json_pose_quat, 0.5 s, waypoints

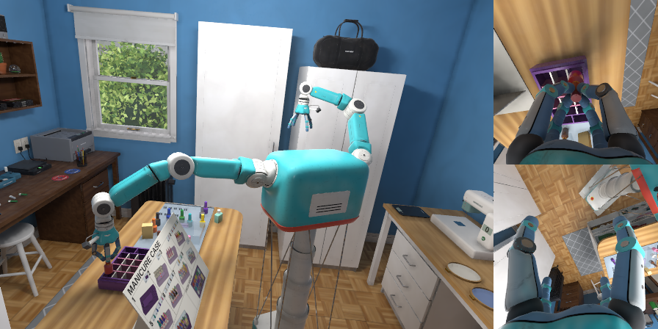R 394 -141 523, 0 0 -100, 0 100 0, 126, tips 0 -73 123, 72 0 123, 0 72 123, -72 0 123. L -4 856 127, -1 1 -100, -16 99 1, 11, tips 0 12 123, 11 0 123, 0 -12 123, -13 0 123. Base. Camera -978 747 824, 87 -37 -33, -36 -93 8
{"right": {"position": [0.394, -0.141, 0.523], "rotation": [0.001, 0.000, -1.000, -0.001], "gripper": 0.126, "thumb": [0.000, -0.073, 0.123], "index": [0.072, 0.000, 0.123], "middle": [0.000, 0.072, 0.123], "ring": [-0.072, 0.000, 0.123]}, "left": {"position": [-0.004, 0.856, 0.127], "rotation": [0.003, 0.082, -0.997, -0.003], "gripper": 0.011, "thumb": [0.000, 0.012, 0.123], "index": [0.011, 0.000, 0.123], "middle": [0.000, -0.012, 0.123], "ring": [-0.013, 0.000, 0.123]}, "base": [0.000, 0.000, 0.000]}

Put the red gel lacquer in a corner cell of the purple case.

{"right": {"position": [0.395, -0.141, 0.523], "rotation": [0.000, 0.000, -1.000, 0.000]}, "left": {"position": [-0.004, 0.856, 0.091], "rotation": [0.004, 0.080, -0.997, 0.000], "gripper": 0.000, "thumb": [0.000, 0.004, 0.119], "index": [-0.001, 0.002, 0.117], "middle": [0.000, -0.001, 0.118], "ring": [-0.001, 0.002, 0.117]}}
